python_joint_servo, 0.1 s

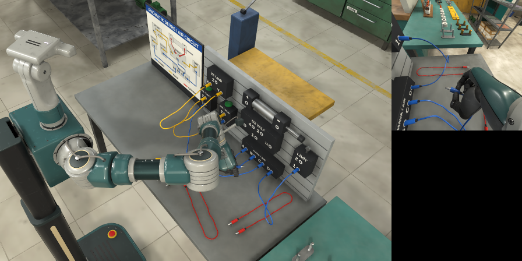R joints 102 46 -120 99 -110 94 4, 559 -304 134, 43 -10 -90, -50 -85 -15, 0, tips 18 35 106, 19 56 107, 7 45 63, -10 43 56, -22 42 50. Torso joints 682. Base. Camera -76 -871 1277, 41 53 -74, 79 -61 0
arm.servo_j([1.772, 0.798, -2.103, 1.719, -1.916, 1.649, 0.077])
arm.gripper.move(0.000)
arm.move_thumb(0.018, 0.035, 0.106)
arm.move_index(0.019, 0.056, 0.107)
arm.move_middle(0.007, 0.045, 0.063)
arm.move_ring(-0.010, 0.043, 0.056)
arm.move_little(-0.022, 0.042, 0.050)
torso.move(0.682)
base.move(0.000, 0.000, 0.000)

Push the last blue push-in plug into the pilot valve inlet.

arm.servo_j([1.827, 0.833, -2.098, 1.779, -1.985, 1.513, -0.150])
arm.move_thumb(0.019, 0.043, 0.102)
arm.move_index(0.020, 0.048, 0.103)
arm.move_ring(-0.010, 0.044, 0.056)
arm.move_little(-0.021, 0.042, 0.050)
torso.move(0.680)
